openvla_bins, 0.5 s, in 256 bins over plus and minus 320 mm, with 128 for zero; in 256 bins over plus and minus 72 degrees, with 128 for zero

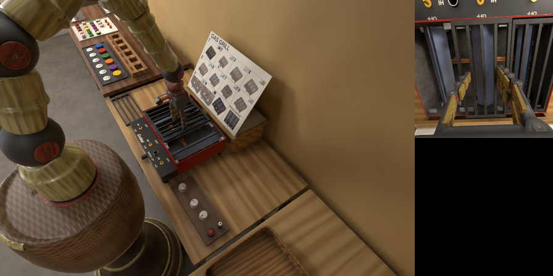R -126 -77 1084, 1 62 78, -54 -66 53, 60. Base. Camera 946, 0 -62 -78

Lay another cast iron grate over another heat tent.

128 131 132 128 128 128 98 128 128 128
